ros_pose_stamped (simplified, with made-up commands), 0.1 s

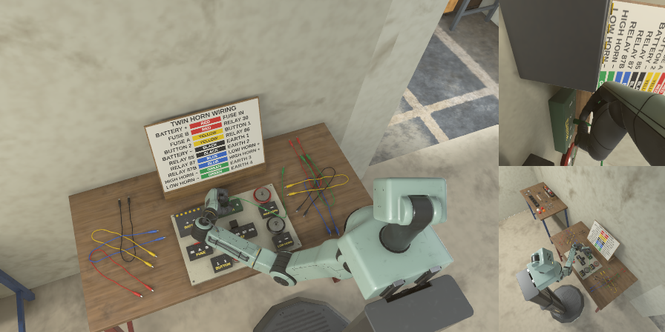R 602 202 58, 15 -83 -54, 99 16 2, 0, tips 20 43 129, 25 65 132, 8 54 76, -14 52 67. Base. Camera -202 447 1574, 52 -21 -83, -34 -94 3
pose: {position: {x: 0.6022, y: 0.2020, z: 0.0575}, orientation: {x: 0.573, y: 0.666, z: -0.303, w: 0.370}}
gripper: {position: 0.0000}
thumb: {thumb_x: 0.0203, thumb_y: 0.0433, thumb_z: 0.1286}
index: {index_x: 0.0246, index_y: 0.0651, index_z: 0.1324}
middle: {middle_x: 0.0083, middle_y: 0.0538, middle_z: 0.0763}
ring: {ring_x: -0.0138, ring_y: 0.0520, ring_z: 0.0673}
base: {forward: 0.0000, left: 0.0000, turn_left: 0.000}

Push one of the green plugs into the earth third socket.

pose: {position: {x: 0.6007, y: 0.2021, z: 0.0464}, orientation: {x: 0.571, y: 0.668, z: -0.306, w: 0.366}}
gripper: {position: 0.0005}
thumb: {thumb_x: 0.0263, thumb_y: 0.0663, thumb_z: 0.1146}
index: {index_x: 0.0307, index_y: 0.0407, index_z: 0.1139}
middle: {middle_x: 0.0082, middle_y: 0.0539, middle_z: 0.0758}
ring: {ring_x: -0.0138, ring_y: 0.0521, ring_z: 0.0672}
